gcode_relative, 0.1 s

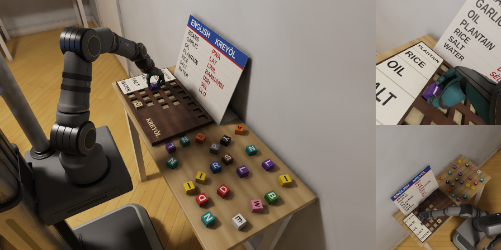R 434 328 45, -19 16 -97, 98 -1 -19, 26, tips 12 20 105, 17 58 105, 3 59 105. Base. Camera 101 -632 755, 34 64 -69, 88 -47 0

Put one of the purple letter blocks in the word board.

G91 G1 X-0.8 Y1.1 Z-1.0 A-1.5 B-1.5 C0.0 S10.7
